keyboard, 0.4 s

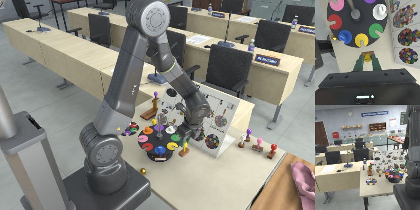R 106 706 771, -16 97 18, 76 0 65, 23. Base. Camera 850, -1 55 83, 100 2 0

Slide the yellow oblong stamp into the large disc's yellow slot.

> a12 f11 s1 q1 x23
